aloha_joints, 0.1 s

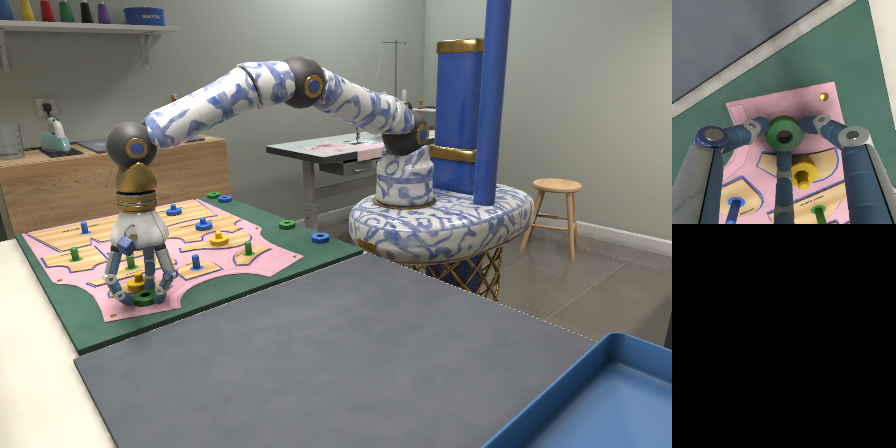R joints -3 62 -11 50 10 65 54, 704 -16 32, 7 -1 -100, 50 -87 4, 38, tips 0 -27 147, 24 14 147, -23 14 147. Torso joints 478. Base. Camera 910 747 386, -61 -73 -32, -76 65 -3
[-0.056, 1.075, -0.190, 0.881, 0.181, 1.128, 0.944, 0.27, 0.000, -0.027, 0.147, 0.024, 0.014, 0.147, -0.023, 0.014, 0.147, 0.478, 0.000, 0.000, 0.000]

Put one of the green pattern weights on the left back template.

[-0.058, 1.071, -0.191, 0.888, 0.180, 1.126, 0.945, 0.15, 0.000, -0.012, 0.142, 0.010, 0.007, 0.141, -0.009, 0.005, 0.141, 0.478, 0.000, 0.000, 0.000]
